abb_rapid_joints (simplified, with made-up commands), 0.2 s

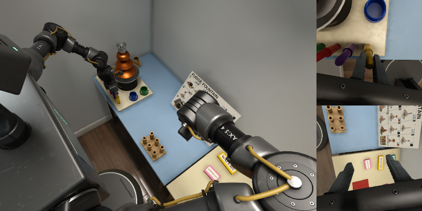R joints 123 29 -119 125 -57 -3 87, 505 -167 1227, 33 13 -94, 93 11 34, 68. L joints 68 58 -108 96 -44 -19 -73, 458 421 892, 17 -4 -99, -26 -97 -1, 15. Torso joints 922. Base. Camera 182 -312 1867, 37 41 -83, 78 -63 4
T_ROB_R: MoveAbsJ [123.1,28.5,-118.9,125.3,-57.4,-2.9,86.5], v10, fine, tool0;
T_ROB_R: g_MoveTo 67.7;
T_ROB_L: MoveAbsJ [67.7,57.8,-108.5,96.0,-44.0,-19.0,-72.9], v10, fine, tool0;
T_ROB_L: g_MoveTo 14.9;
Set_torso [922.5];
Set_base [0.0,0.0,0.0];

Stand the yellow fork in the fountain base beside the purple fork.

T_ROB_L: MoveAbsJ [66.4,56.9,-109.0,94.4,-42.0,-18.9,-73.8], v60, fine, tool0;
T_ROB_L: g_MoveTo 8.8;
